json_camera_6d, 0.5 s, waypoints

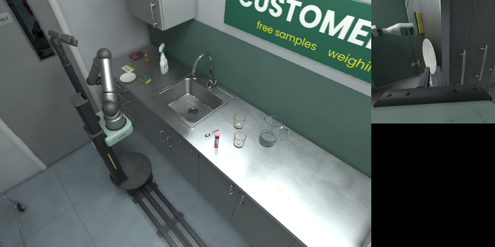R -635 -398 2032, 69 -19 70, -28 82 50, 15. Base. Camera 1276, -4 -67 -75
{"arm": {"position": [-0.635, -0.398, 2.032], "rotation": [0.665, 0.538, -0.518, -0.279, 0.822, 0.496], "gripper": 0.015}, "base": [0.000, 0.000, 0.000]}

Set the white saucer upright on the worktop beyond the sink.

{"arm": {"position": [-0.671, -0.421, 1.989], "rotation": [0.659, 0.547, -0.517, -0.432, 0.837, 0.336], "gripper": 0.070}, "base": [0.000, 0.000, 0.000]}
